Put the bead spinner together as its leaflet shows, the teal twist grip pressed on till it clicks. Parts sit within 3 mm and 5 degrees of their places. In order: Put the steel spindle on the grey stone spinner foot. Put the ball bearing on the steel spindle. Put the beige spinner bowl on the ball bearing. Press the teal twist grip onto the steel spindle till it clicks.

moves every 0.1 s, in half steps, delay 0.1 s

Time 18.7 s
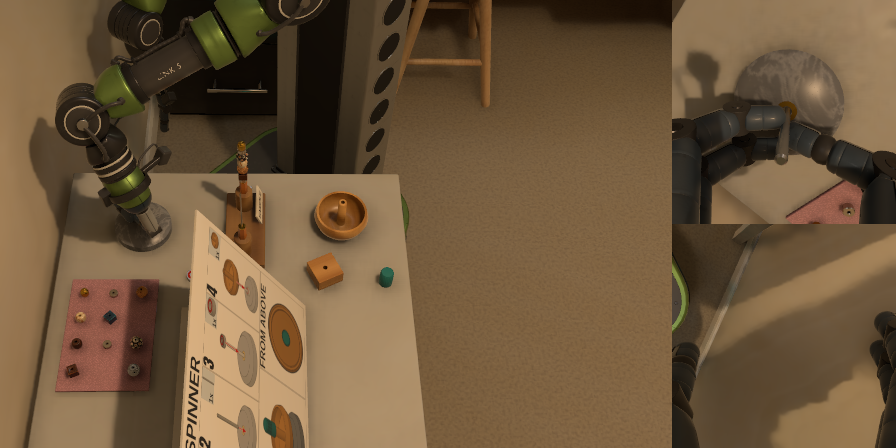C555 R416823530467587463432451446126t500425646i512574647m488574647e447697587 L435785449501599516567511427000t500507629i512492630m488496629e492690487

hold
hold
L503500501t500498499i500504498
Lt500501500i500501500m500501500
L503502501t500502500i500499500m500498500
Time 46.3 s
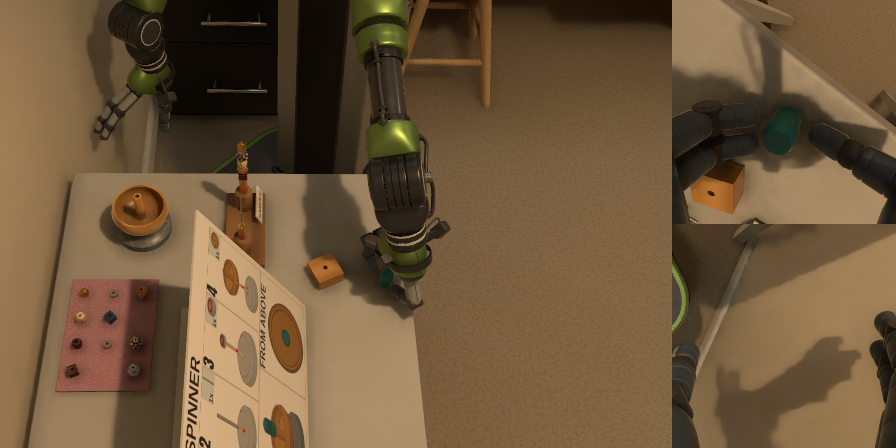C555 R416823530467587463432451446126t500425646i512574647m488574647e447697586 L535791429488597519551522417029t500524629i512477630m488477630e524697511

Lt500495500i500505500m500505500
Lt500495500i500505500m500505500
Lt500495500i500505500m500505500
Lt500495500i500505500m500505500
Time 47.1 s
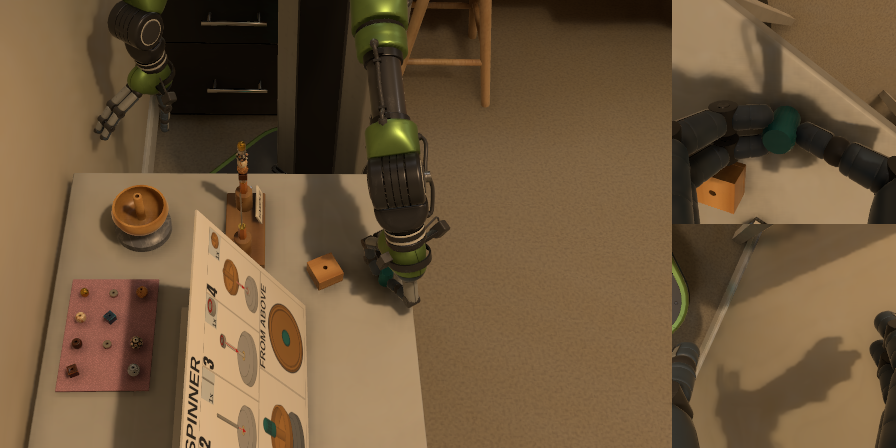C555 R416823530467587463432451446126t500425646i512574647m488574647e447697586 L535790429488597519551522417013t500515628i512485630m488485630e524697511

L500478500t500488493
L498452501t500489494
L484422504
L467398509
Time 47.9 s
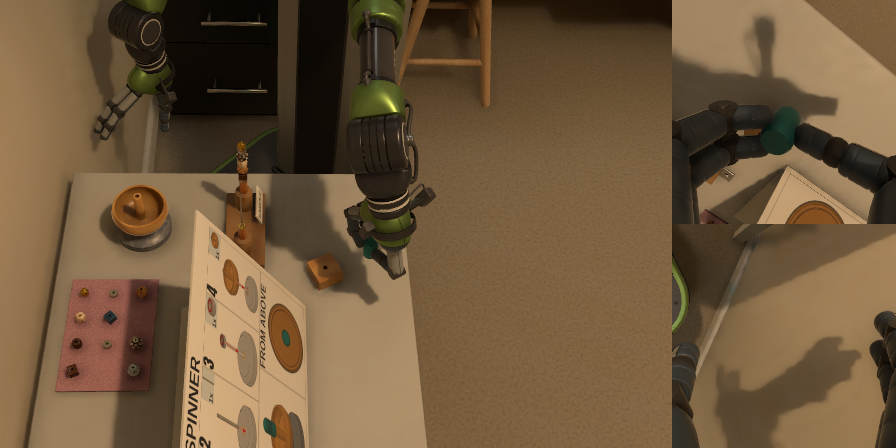C555 R416823530467587463432451446126t500425646i512574647m488574647e447697586 L523769431489597519553522418012t500514628i512485630m488485630e526696520

L372414529504494500500
L372414531504494500500
L373410532504494500500
L376406534504494499500
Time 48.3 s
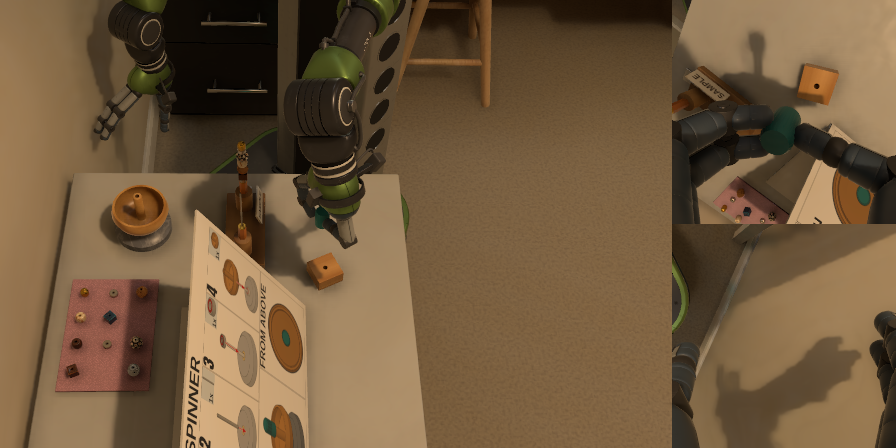C555 R416823530467587463432451446126t500425646i512574647m488574647e447697586 L503756435489597520556523420012t500514628i512485630m488485630e530696519

L376408534504494499500
L372416535504494499500
L364442536504496499500
L357474534502500499500
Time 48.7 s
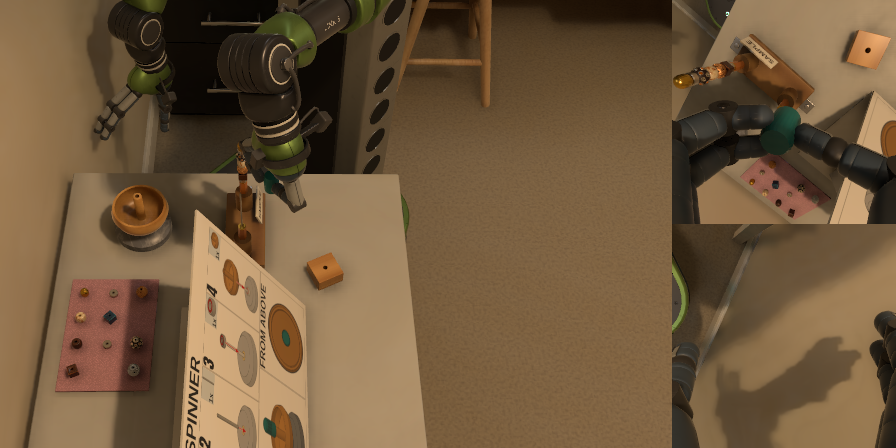C555 R416823530467587463432451446126t500425646i512574647m488574647e447697586 L484743440490597521558523422012t500514628i512485630m488485630e530697511

L354512533502504499500
L355540531501506502500
L358558527499506503500t500490495i500511495m500510495
L362568526498508505500
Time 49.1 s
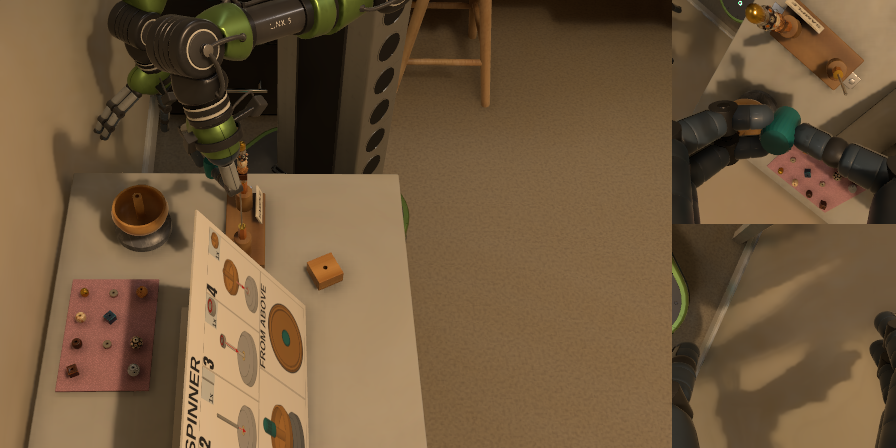C555 R416823530467587463432451446126t500425646i512574647m488574647e447697586 L461746445491597521557523421012t500514628i512485630m488485630e523698502

L366572526496508506500
L375572525496508506500
L395562524496506506500
L419548519
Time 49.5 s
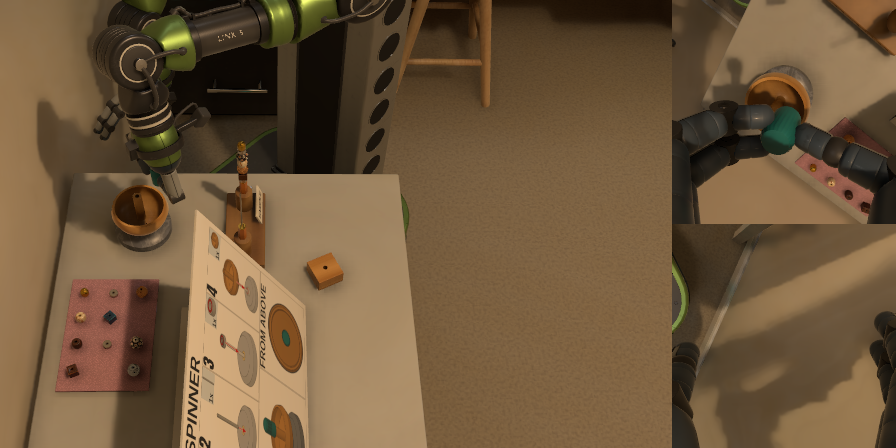C555 R416823530467587463432451446126t500425646i512574647m488574647e447697586 L442757448490597520553522418012t500514628i512485630m488485630e512697496

L451530513
L474514506499502503500
hold
hold
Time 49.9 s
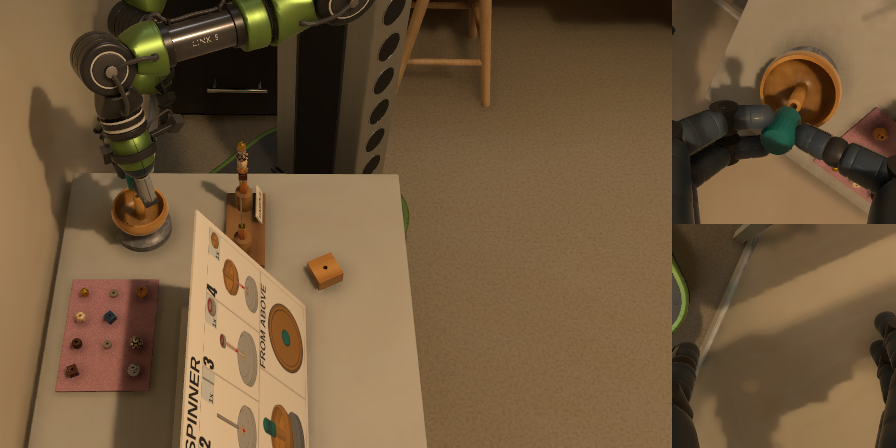C555 R416823530467587463432451446126t500425646i512574647m488574647e447697587 L435761450489597519552522417012t500514628i512485630m488485630e508696495

L501500502
hold
L503502501
L504514500503500501500
L504528499505500502500
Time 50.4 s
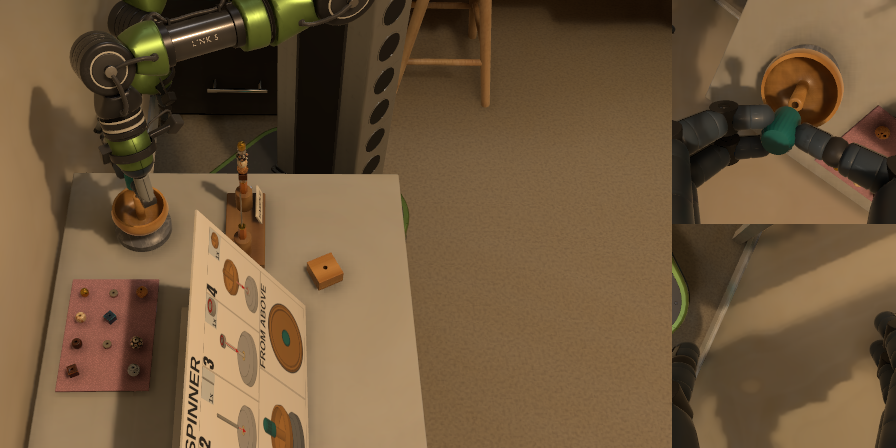C555 R416823530467587463432451446126t500425646i512574647m488574647e447697587 L435761450488597519551522417012t500514628i512485630m488485630e509696495

L504536499
L502534499
L502528499
L502522499
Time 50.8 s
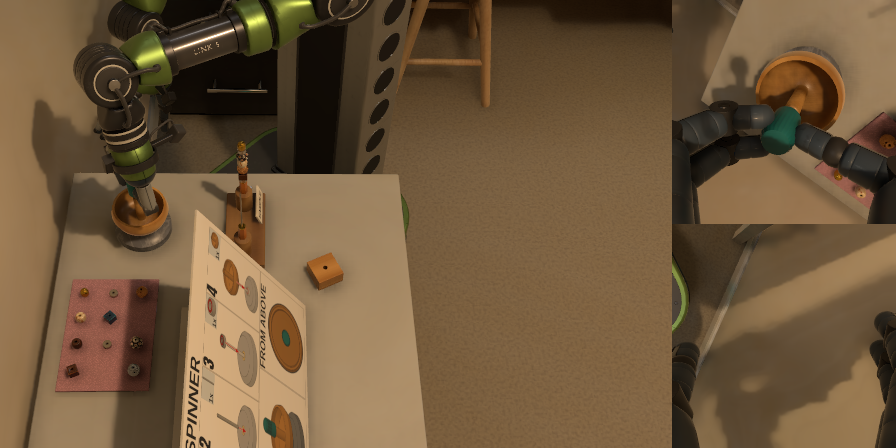C555 R416823530467587463432451446126t500425646i512574647m488574647e447697587 L436766450488597521551525418012t500514628i512485630m488485630e508696494

L503518501
L503516501
L503516501
L501516502
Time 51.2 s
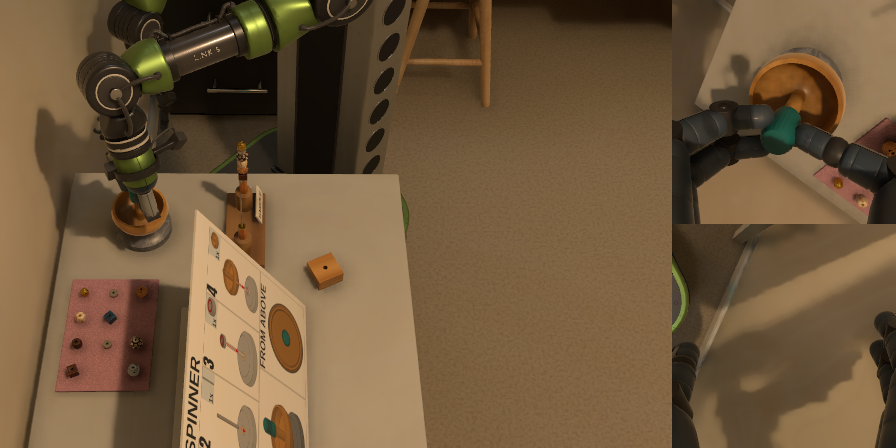C555 R416823530467587463432451446126t500425646i512574647m488574647e447697587 L436769450488597521551525418012t500514628i512485630m488485630e508696494

L501516502
L501516502
L503516501t500491496i500511494
hold
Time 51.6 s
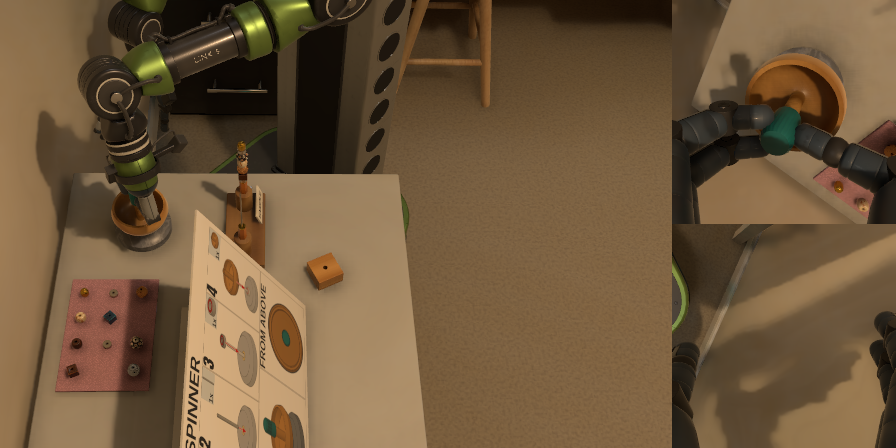C555 R416823530467587463432451446126t500425646i512574647m488574647e447697586 L435771449487597521551525418012t500514627i512485630m488485629e507695493

L503506501
L503500501
L503492501
L503488501
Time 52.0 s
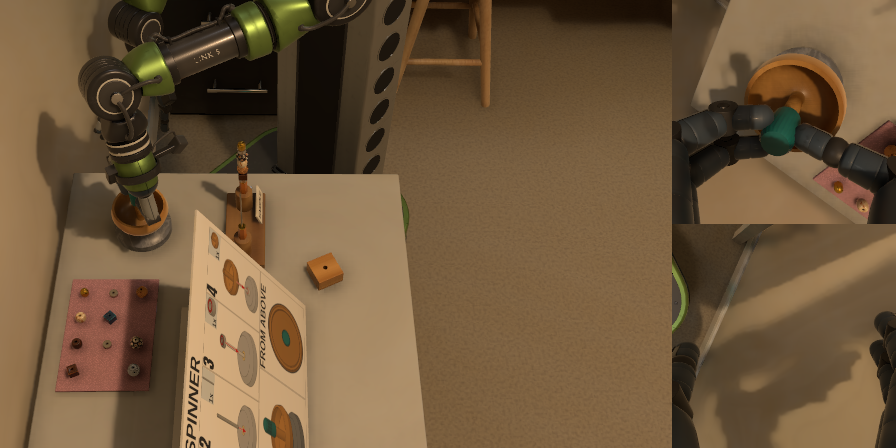C555 R416823530467587463432451446126t500425646i512574647m488574647e447697586 L436771449487597521551525418012t500514628i512485630m488485630e507696494

L501488502
hold
L503492503
hold
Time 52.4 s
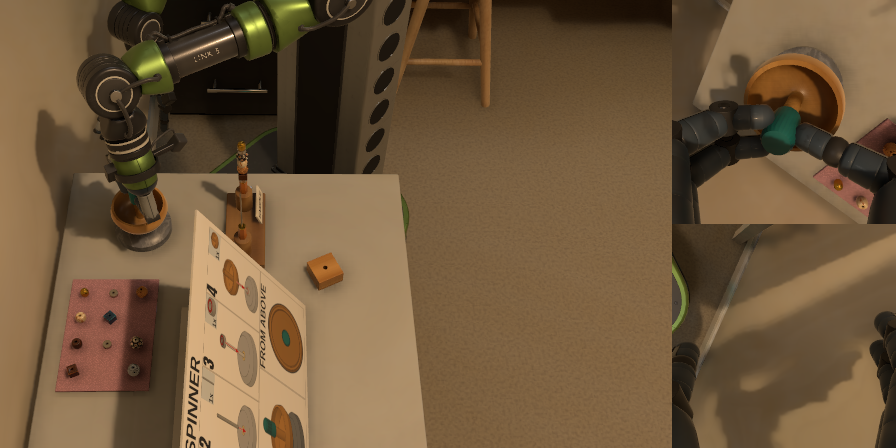C555 R416823530467587463432451446126t500425646i512574647m488574647e447697587 L436770449488597521551525418012t500515628i512485630m488485630e508696494

hold
hold
L501506502t500493497i500508495m500508496
L501510502t500497499i500503499m500503499
L501510502t500501500i500499500m500499500
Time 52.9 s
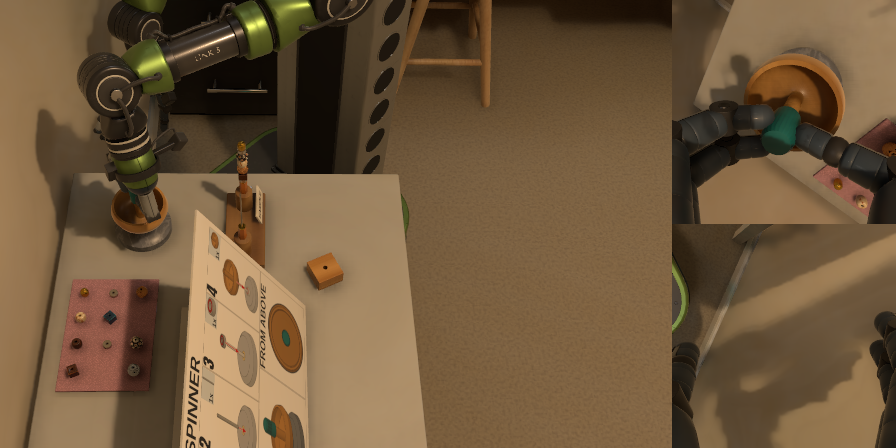C555 R416823530467587463432451446126t500425646i512574647m488574647e447697587 L436770449488597521551525418013t500515628i512485630m488485630e508696494

Lt500502500i500498500m500498500
Lt500503500i500497500m500497500
Lt500504500i500496500m500496500
Lt500513500i500487500m500487500
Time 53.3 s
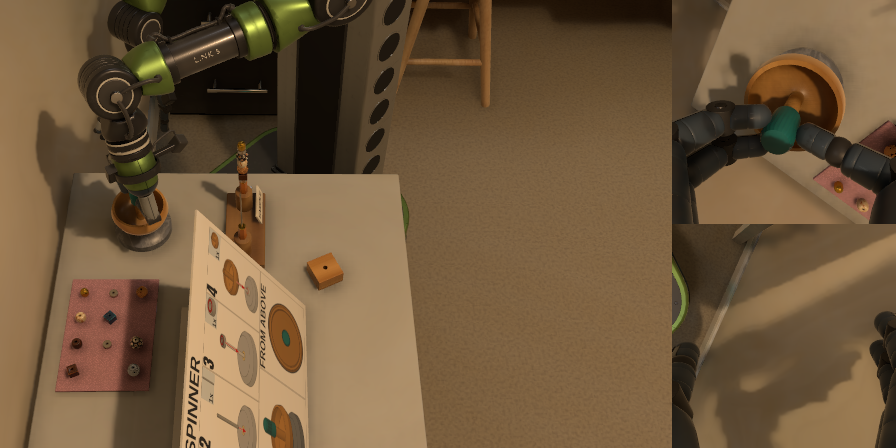C555 R416823530467587463432451446126t500425646i512574647m488574647e447697587 L436771450488597521551525418018t500518629i512482630m488483630e507696494

L502496499t500514500i500486500m500486500
L503482501i500490500
L503462501m500495500
L501436504
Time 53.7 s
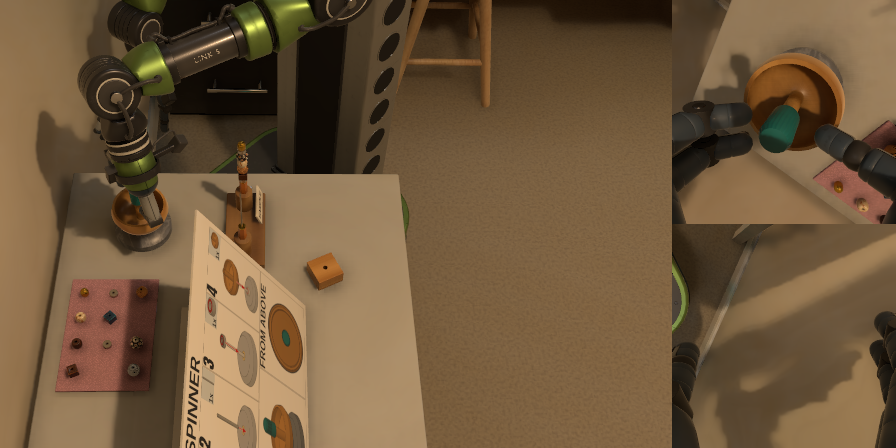C555 R416823530467587463432451446126t500425646i512574647m488574647e447697587 L436770449488597521551525418045t500531629i512469630m488469630e508696494

L503412507t500501501
L512398521
L523396536
L532406554
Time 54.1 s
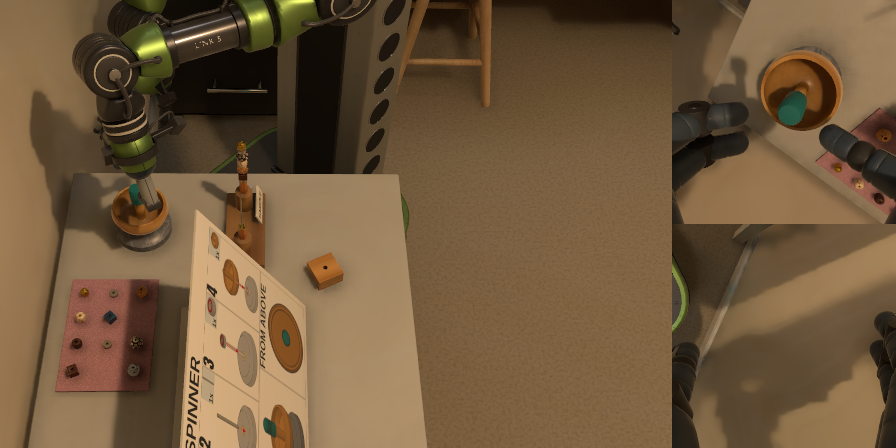C555 R416823530467587463432451446126t500425646i512574647m488574647e447697587 L436757451487597521551525418047t500533630i512469630m488469630e511696496

L538422565
L536442559
L530458549
L521476531
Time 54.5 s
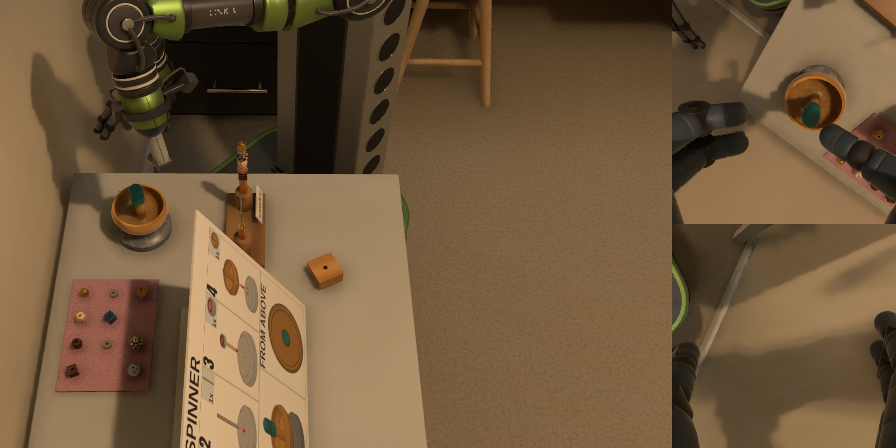C555 R416823530467587463432451446126t500425646i512574647m488574647e447697587 L442745460487597521551524418047t500533630i512469630m488469630e518697500

hold
hold
hold
L501498502
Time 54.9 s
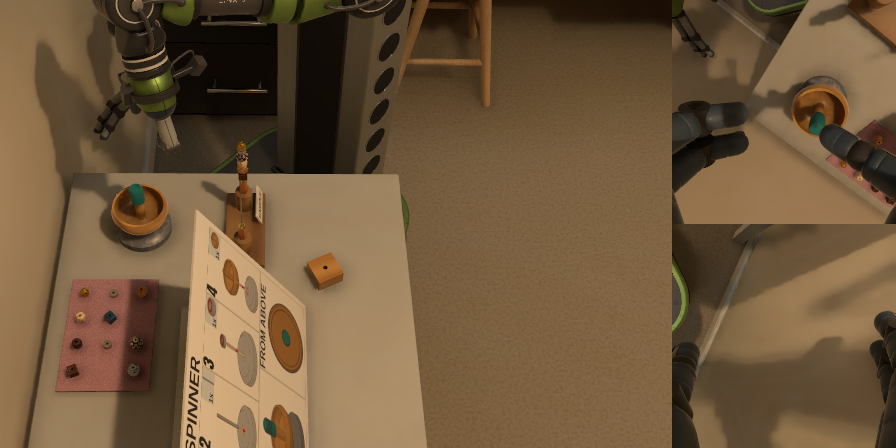C555 R416823530467587463432451446126t500425646i512574647m488574647e447697586 L443743462487597521551525418047t500533630i512469630m488469630e519697501

hold
hold
hold
hold
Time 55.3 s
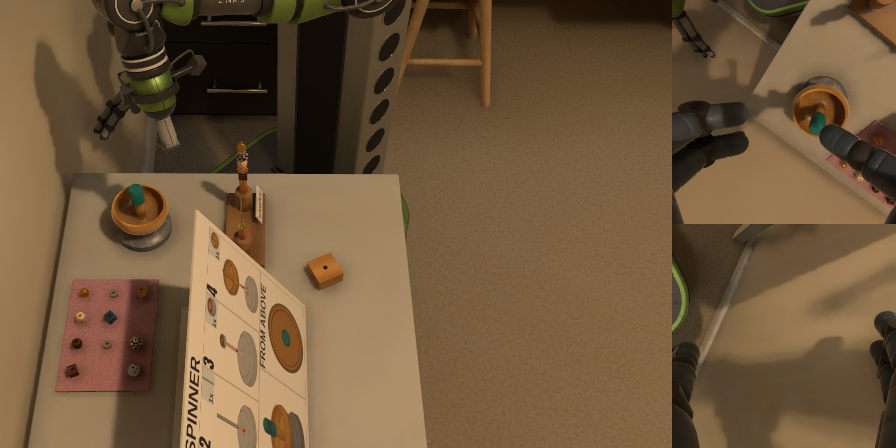C555 R416823530467587463432451446126t500425646i512574647m488574647e447697586 L443743462488597521551525418047t500533630i512469630m488469630e519697500

hold
hold
hold
hold
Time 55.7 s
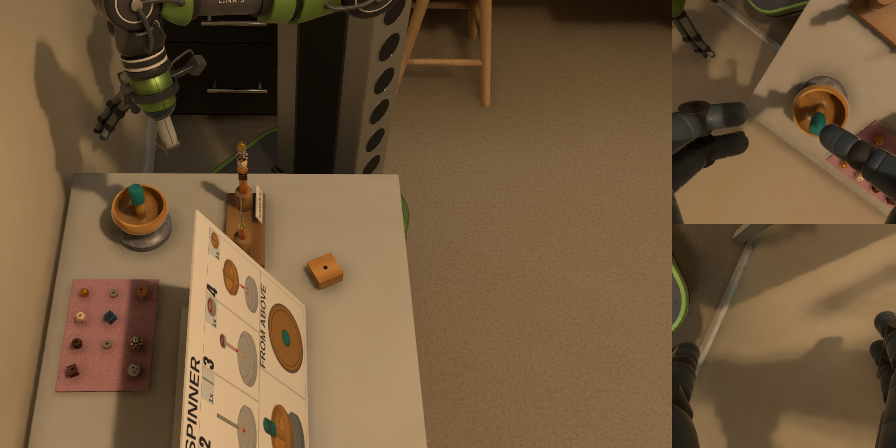C555 R416823530467587463432451446126t500425646i512574647m488574647e447697586 L443743462488597521551525418047t500533630i512469630m488469630e519697500

done
